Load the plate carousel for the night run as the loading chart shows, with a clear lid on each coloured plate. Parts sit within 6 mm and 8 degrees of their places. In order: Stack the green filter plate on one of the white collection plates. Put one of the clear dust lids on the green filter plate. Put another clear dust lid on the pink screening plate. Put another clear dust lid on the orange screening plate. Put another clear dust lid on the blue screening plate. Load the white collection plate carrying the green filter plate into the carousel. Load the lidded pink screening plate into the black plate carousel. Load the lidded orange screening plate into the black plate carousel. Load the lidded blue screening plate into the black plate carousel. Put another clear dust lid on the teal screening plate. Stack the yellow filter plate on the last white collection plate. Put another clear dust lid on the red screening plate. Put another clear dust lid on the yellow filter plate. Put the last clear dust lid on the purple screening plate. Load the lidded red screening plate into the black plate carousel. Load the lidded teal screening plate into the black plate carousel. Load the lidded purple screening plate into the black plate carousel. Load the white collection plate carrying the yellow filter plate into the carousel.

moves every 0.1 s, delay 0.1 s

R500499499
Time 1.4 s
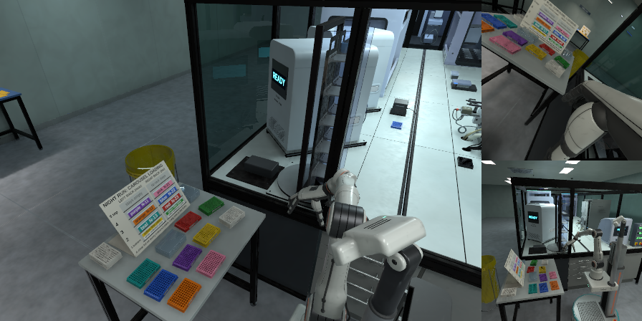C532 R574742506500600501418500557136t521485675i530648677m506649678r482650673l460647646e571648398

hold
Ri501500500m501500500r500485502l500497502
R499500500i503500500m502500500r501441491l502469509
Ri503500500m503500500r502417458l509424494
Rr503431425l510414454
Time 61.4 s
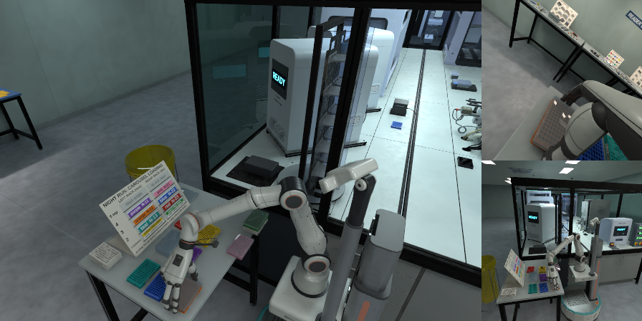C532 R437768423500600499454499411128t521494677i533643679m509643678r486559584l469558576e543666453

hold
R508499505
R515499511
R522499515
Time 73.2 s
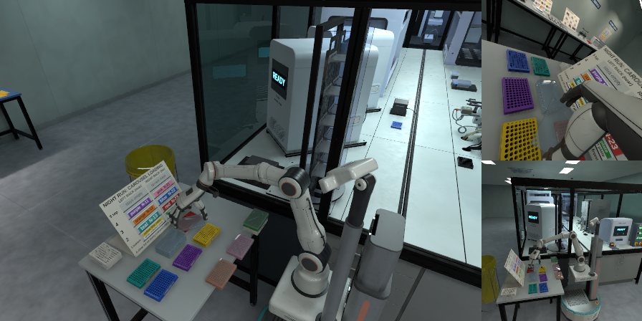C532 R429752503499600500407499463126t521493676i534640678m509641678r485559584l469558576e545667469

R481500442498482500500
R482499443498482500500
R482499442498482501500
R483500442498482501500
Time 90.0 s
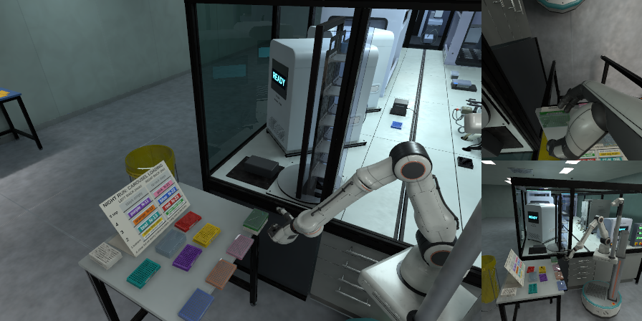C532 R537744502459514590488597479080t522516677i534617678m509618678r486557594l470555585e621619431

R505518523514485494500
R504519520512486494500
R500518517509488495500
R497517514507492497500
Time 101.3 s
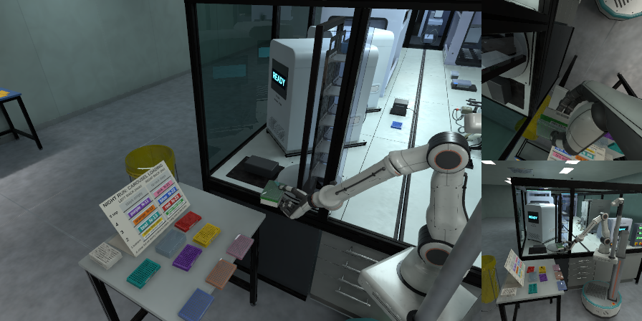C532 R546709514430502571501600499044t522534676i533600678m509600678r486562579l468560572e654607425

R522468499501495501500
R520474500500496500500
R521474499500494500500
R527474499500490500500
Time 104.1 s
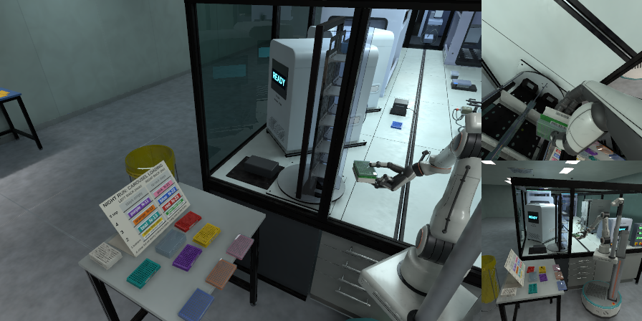C532 R664707554416500555500600501044t521534676i533599678m509600678r486562579l468560572e678610442

R525510550499516500500
R524509547499515499500
R522508545500514499500
R516507540500512500500l501500500
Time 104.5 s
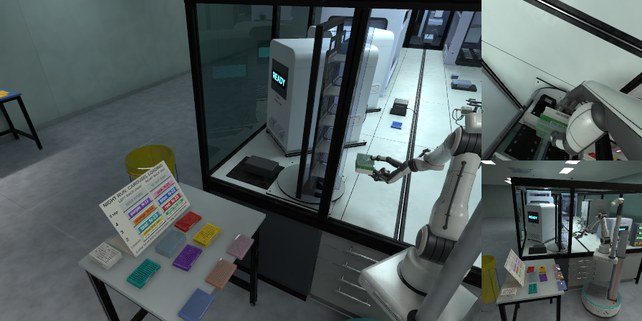C532 R675711576429500570500600500044t521534676i533599678m509599678r486562579l468560572e682615453

R510506535499511500500
R501503528499509500500
R494501521500506500500
R492500513
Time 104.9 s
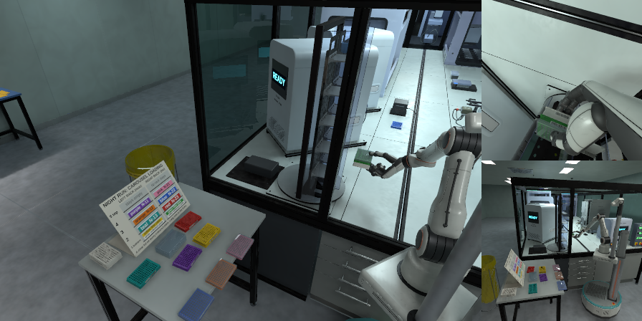C532 R676713590437500578500600500044t521534676i533599678m509599678r486562579l468560572e682618459

R493500507
hold
R498499500
hold
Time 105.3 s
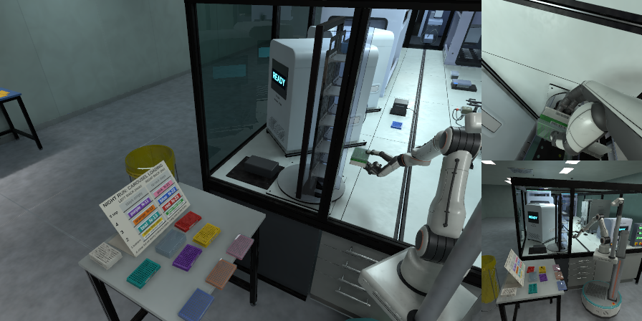C532 R674713592438500578500600500044t521534676i533599678m509599678r486562579l469560572e681619460

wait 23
Ri499485496
hold
hold
Ri498486497
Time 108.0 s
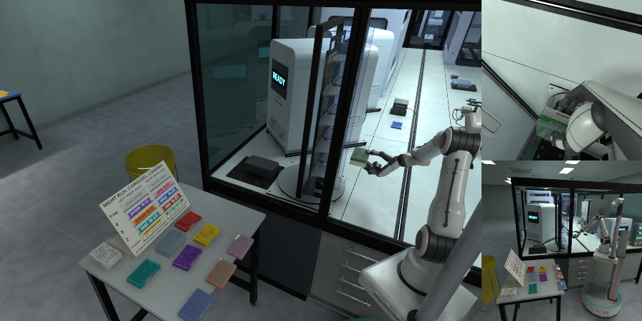C532 R674713592438500578500600500044t521534676i534599678m509599677r486562579l469560572e681619460

hold
hold
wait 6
R494498503
R488497508500501500500
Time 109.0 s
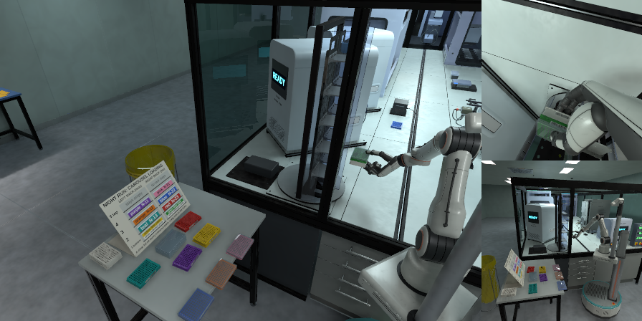C532 R674713592438500579500600500044t521534676i533599678m509599677r486562579l469560572e681619461

R483498511
R481499511
R483501509
R487500506
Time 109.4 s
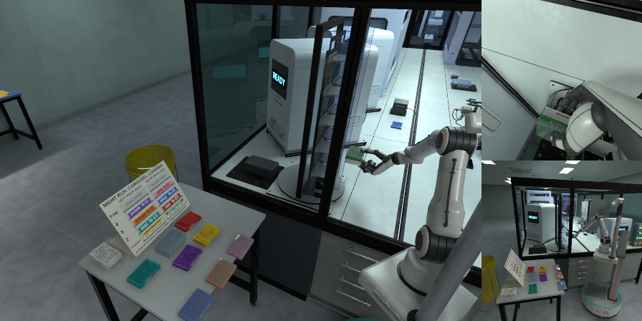C532 R667713597439501579500600500044t521534676i533599678m509599677r486562579l469560572e678620463

R491499504
R494499502
hold
hold
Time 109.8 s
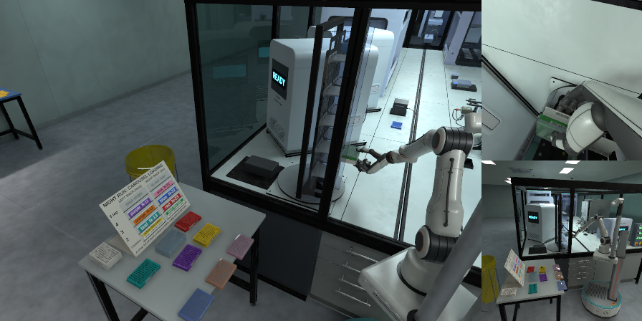C532 R663714600439501579500600500044t521534676i533599678m509599677r486562579l469560572e677620464

hold
hold
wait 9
R491500503500500499500
R482501508
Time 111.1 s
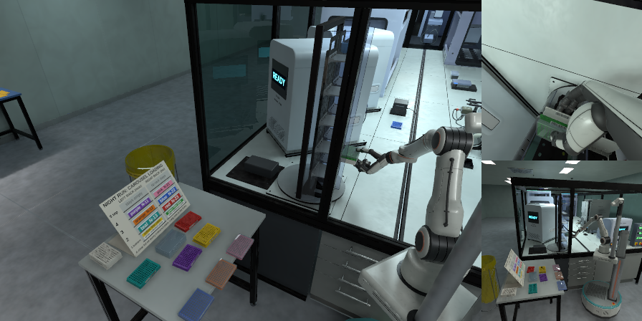C532 R662714600439501579501600500044t521534676i533599678m509599677r486562579l469560572e677620464

R474502512499499498500
R471503514499499498500
R475504512499500498500
R482506507
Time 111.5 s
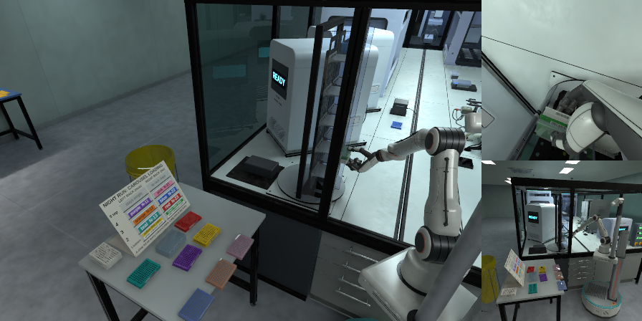C532 R650716606438504578504600498044t521534676i533599678m509599677r486562579l468560572e673622468

R491505502
R498506500
R501504499
R501502499
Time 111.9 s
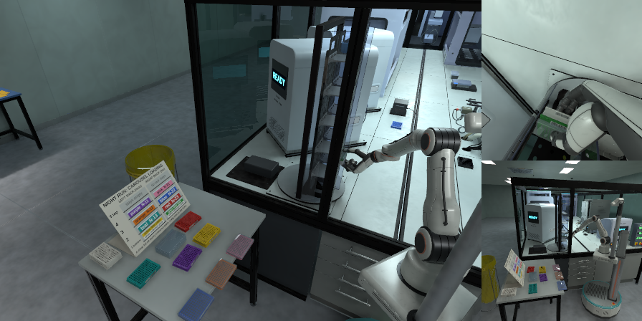C532 R648719607438504579504600498044t522534676i533599678m509599677r486562579l468560572e672623470

R501500500
R502500501
hold
R500499498t502520495i499490497m500491497
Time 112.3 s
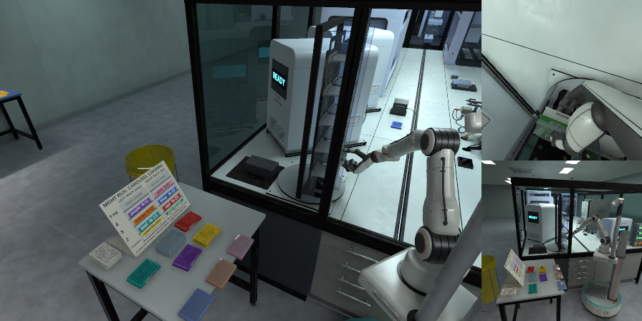C532 R649719608438504578504600498044t521533677i533598678m509599677r486562579l469560572e672624471

Rt501507499i500497499m500497499
Rt501500500i500501500m500501500
Rt501499500i500502500
Rt501499500i500502500m500502500
Rt500498500i500502500m500502500
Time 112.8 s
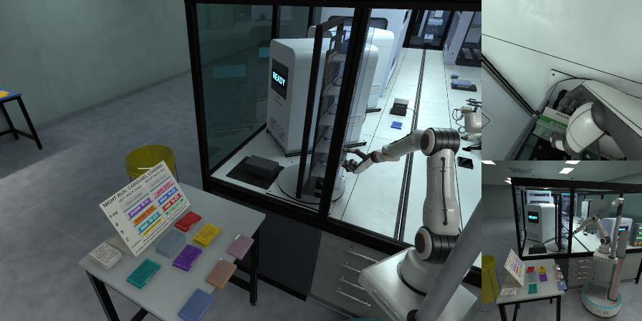C532 R648719607438504578504600498049t521531677i534601678m509601678r486562579l468560572e672624471

Rt500495500i500505500m500506500r500499502l500499502
Rt500490499i500510500m500509500l500500504
Rt500492500i500508500m500508500r500497508l501498505
Rt500496500r500498505l502497508
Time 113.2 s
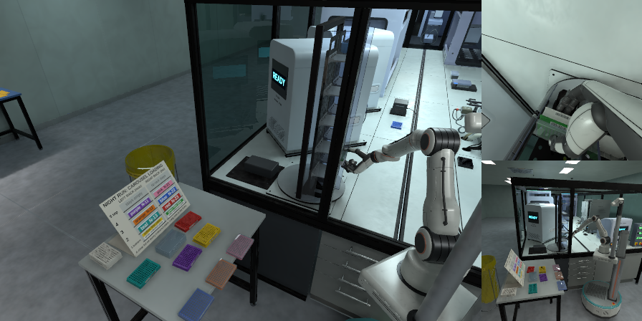C532 R648719607438504578504600498066t521522676i534610678m509610678r486560583l468559576e672624471

Rr500498509l501498505
Rr500499507
Rr500499506l500500502
R500498499l500500502
